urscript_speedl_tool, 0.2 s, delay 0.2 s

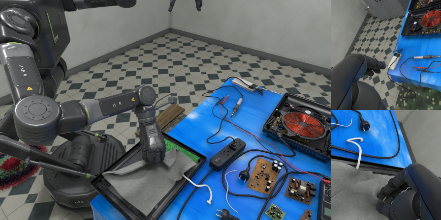R -26 597 470, 1 100 -3, 33 -3 -94, 1, tips 16 36 125, 22 53 126, 4 53 126, -12 47 122, -28 49 110. L 78 220 923, -1 100 0, -99 -1 -10, 96, tips 15 12 123, 21 -106 124, 4 -106 125, -13 -107 122, -28 -104 102. Camera 667, 0 63 78, 100 0 0

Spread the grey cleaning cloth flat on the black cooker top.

speedl(in_tool([0.007, -0.119, -0.009, -0.12, 0.08, -0.60]), a=5) # right
rq_move(255) # right
set_thumb([0.000, 0.000, 0.000]) # right
set_index([0.000, 0.000, 0.000]) # right
set_middle([0.000, 0.000, 0.000]) # right
set_ring([0.000, 0.000, 0.000]) # right
set_little([0.000, 0.000, 0.000]) # right
speedl(in_tool([0.000, 0.000, 0.000, 0.00, 0.00, 0.00]), a=5) # left
rq_move(0) # left
set_thumb([0.000, 0.000, 0.000]) # left
set_index([0.000, 0.000, 0.000]) # left
set_middle([0.000, 0.000, 0.000]) # left
set_ring([0.000, 0.000, 0.000]) # left
set_little([0.000, 0.000, 0.000]) # left
